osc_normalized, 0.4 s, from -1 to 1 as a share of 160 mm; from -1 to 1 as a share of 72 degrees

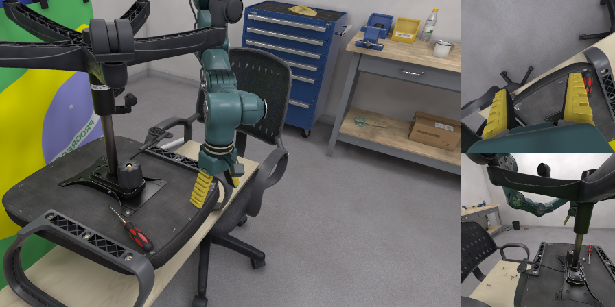R 246 -389 883, 0 0 -100, -30 -95 0, 92. Base. Camera 529 -955 1425, -34 76 -55, 89 45 7

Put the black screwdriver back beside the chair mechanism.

done
